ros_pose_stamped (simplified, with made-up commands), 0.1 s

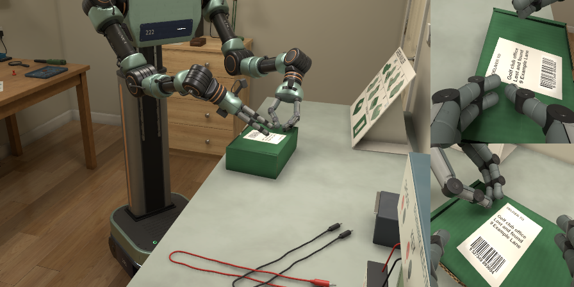R 677 -6 118, 39 70 -60, 91 -39 14, 124, tips 0 -71 146, 12 70 146, -12 70 146. L 692 75 99, 37 -61 -70, -80 -59 9, 5, tips 0 11 145, 12 -10 147, -12 -11 146. Base. Camera 1599 -843 601, -74 54 -41, 59 81 0
right_pose: {position: {x: 0.6773, y: -0.0064, z: 0.1180}, orientation: {x: -0.728, y: -0.519, z: -0.403, w: 0.194}}
right_gripper: {position: 0.1240}
right_thumb: {thumb_x: 0.0000, thumb_y: -0.0712, thumb_z: 0.1458}
right_index: {index_x: 0.0115, index_y: 0.0700, index_z: 0.1465}
right_middle: {middle_x: -0.0115, middle_y: 0.0699, middle_z: 0.1465}
left_pose: {position: {x: 0.6916, y: 0.0749, z: 0.0988}, orientation: {x: 0.831, y: -0.400, z: 0.324, w: 0.210}}
left_gripper: {position: 0.0049}
left_thumb: {thumb_x: 0.0000, thumb_y: 0.0114, thumb_z: 0.1453}
left_index: {index_x: 0.0115, index_y: -0.0099, index_z: 0.1468}
left_middle: {middle_x: -0.0115, middle_y: -0.0114, middle_z: 0.1464}
base: {forward: 0.0000, left: 0.0000, turn_left: 0.000}

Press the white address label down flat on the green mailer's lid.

right_pose: {position: {x: 0.6877, y: 0.0060, z: 0.1056}, orientation: {x: -0.725, y: -0.542, z: -0.383, w: 0.183}}
right_gripper: {position: 0.1243}
right_thumb: {thumb_x: 0.0000, thumb_y: -0.0711, thumb_z: 0.1459}
right_index: {index_x: 0.0115, index_y: 0.0703, index_z: 0.1464}
right_middle: {middle_x: -0.0115, middle_y: 0.0694, middle_z: 0.1462}
left_pose: {position: {x: 0.6884, y: 0.0738, z: 0.0777}, orientation: {x: 0.833, y: -0.400, z: 0.318, w: 0.212}}
left_gripper: {position: 0.0038}
left_thumb: {thumb_x: 0.0000, thumb_y: 0.0112, thumb_z: 0.1452}
left_index: {index_x: 0.0115, index_y: -0.0096, index_z: 0.1468}
left_middle: {middle_x: -0.0115, middle_y: -0.0099, middle_z: 0.1465}
base: {forward: 0.0001, left: 0.0000, turn_left: 0.000}
